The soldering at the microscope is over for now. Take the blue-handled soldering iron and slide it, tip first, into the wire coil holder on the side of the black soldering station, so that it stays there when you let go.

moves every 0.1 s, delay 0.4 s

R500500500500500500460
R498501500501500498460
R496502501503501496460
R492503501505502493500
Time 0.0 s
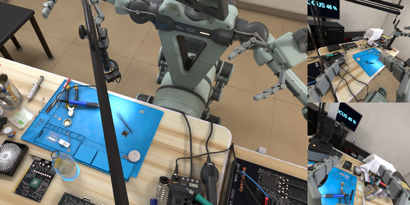C556 R440609383464526411409469528116e408634490 L559625353415534459448459575116e646680363

R490505501508503489500
R486511501511504484460
R484516502512506481460
R485523503513508478460
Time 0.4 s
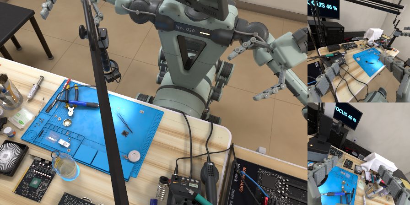C556 R438610383464532412408473528112e409633490 L559625353415534459448459575116e646680363

R488529503512510476463
R490535502511511475500
R492540502510513474500
R494542502509514474500
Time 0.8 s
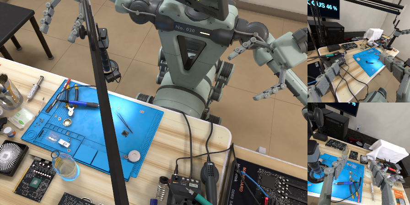C556 R431617384470557423406495533058e410627491 L559625353415534459448459575116e646680363

R495542501508514475500
R495541501509514475500
R495541501509514475500
R494540501509514475500
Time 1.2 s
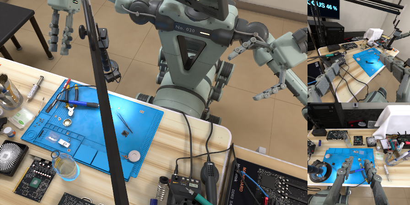C556 R428634385484577439417524551036e408631489 L559625353415534459448459575116e646680363

R493541501509514476500
R493540500509514476500e497546487
R493541500510514475500e501543490
R492539500510513476500
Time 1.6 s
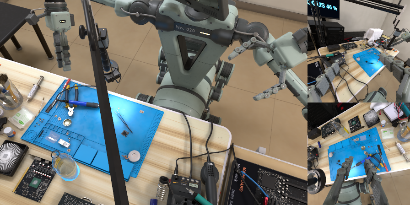C556 R425652385505587452444543571036e405645483 L559625353415534459448459575116e646680363

R493536498510512478500
R494531498509510481500
R495525498508508484500
R496518499506506488500
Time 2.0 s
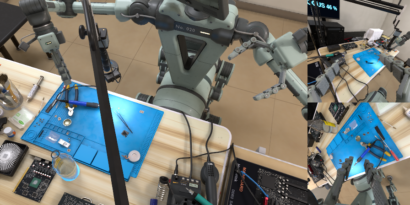C556 R422670385530587461478546586036e405666478 L559625353415534459448459575116e646681363

R497512499504504492500
R498507499502503496500
hold
hold
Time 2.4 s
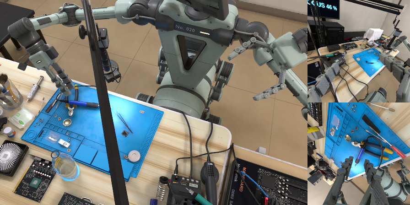C556 R420682384548582467500537593036e406672477 L559625352415534459448459575116e646680363

hold
R503503498502500500500
R507508496504500500500
R511514494505501500500
R513519493506501500500
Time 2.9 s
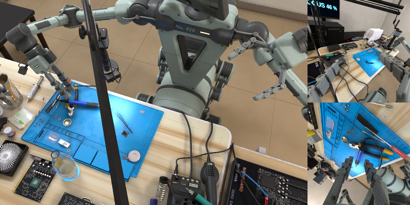C556 R419683384550580468504535593036e406673477 L559625353415534459448459575116e646680363

R513518493504500500500
R511515494502500500500
R507511496
R504508497
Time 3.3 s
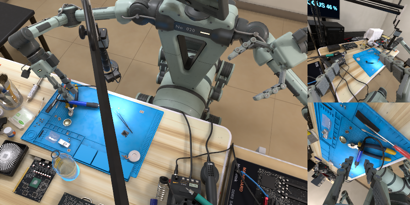C556 R422687382549582472504530595036e406671476 L559625353415534459448459575116e646680363

hold
hold
hold
R500500500500500500464
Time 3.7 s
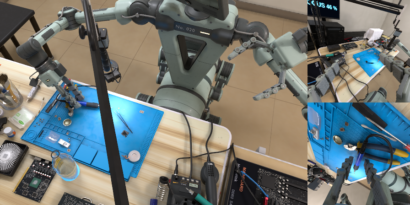C556 R427694380549584475504526597036e406674474 L559625353415534459448459575116e646680363

hold
hold
hold
hold
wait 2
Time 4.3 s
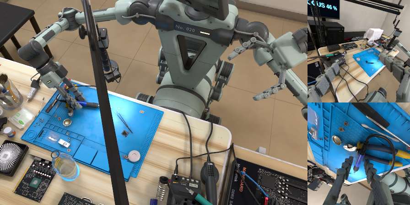C556 R428695379549583475504526597036e406674474 L559625353415534459448459575116e646680363

hold
R500497500
R500491500499500500500
R501482498496501502500
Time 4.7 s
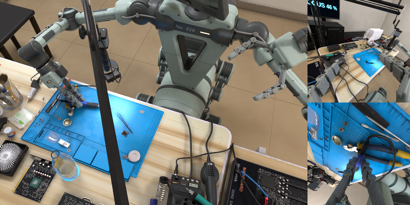C556 R428695379549583475505526596015e406674474 L559625353415534459448459575116e646680363

R502474493492503503500
R504472484486505505500
R507477474480507507500
R508485466476507509500
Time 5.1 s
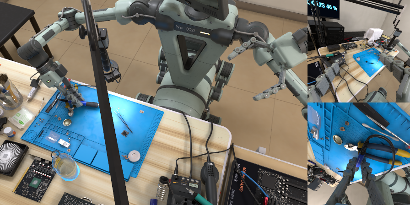C556 R428692379549583474505527596015e406673474 L559625352415534459448459575116e646680363

R508492460473507510500
R507498456471508511500
R506503455471508512500
R509506455472507513500
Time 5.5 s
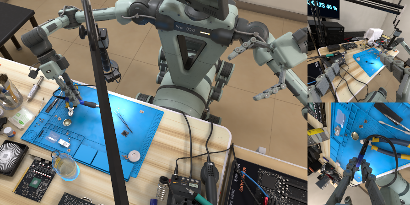C556 R430682371538578451509550586015e407677475 L559625353415534459448459575116e646680363

R515507456473508514500
R524505461475509514500e535554480
R534502468478510513500e546560471
R541498472481511512500e558560466
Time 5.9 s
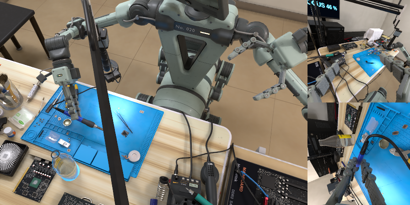C556 R434681351519555419505582557015e415694473 L559625353415534459448459575116e646680363

R548494478484512513500e569554462
R553491483487512513500e577545464
R555489489490513515500
R555486494492513518500
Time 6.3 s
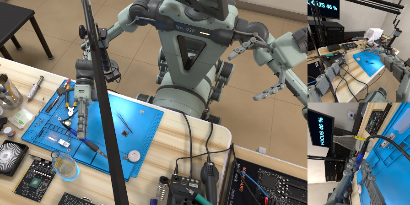C556 R445683335498525403493597525015e434718462 L559625353415534459448459575116e646680363

R551483501493513522500
R544483507494513526500
R537482511496512529500
R530481512499510529500
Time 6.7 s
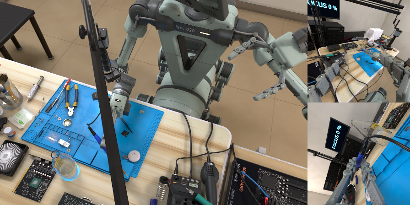C556 R469679329475503403475596510015e469734449 L559625352415534459447459575116e646680363

R526480510502508530500
R525479508504506530500
R527478504507504530500
R530476499510502529500
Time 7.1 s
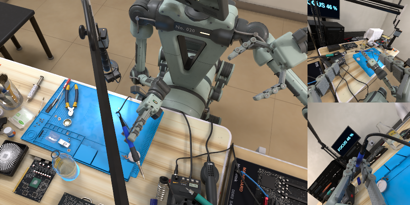C556 R487671333460483410441580511015e484736447 L559625352415534459448459575116e646680363

R536477492512501527500
R540479487513500524500e503486452
R539484484512500519500e495480445
R533490484511499514500e493477448
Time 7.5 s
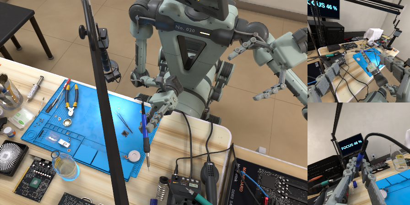C556 R499662336463472412413545522015e483735439 L559625353415534459448459575116e646680363

R524494487508499509500e493479460
R516497491506499505500e498486476
R508499495e502493490
R503499499
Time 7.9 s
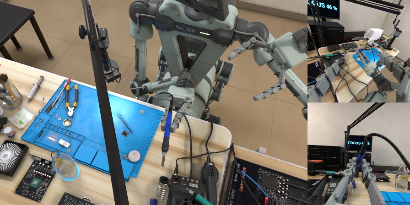C556 R516654331471477407404510528015e483727417 L559625353415534459448459575116e646680363

hold
hold
R497501501
R493503501
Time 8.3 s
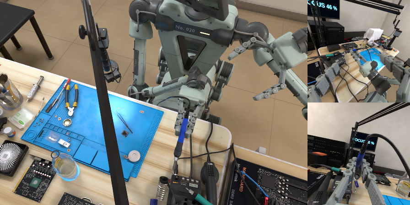C556 R522653328473482405404501527015e484723411 L559625353415534459448459575116e646680363

R489505500
R488508498
R489512493500501501500
R491514488
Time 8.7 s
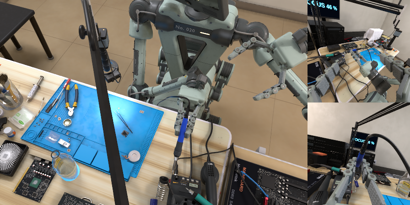C556 R521653328473482405404501527015e482724412 L559625353415534459448459575116e646680363

R494515486
R495514487
R496512488
R497511489
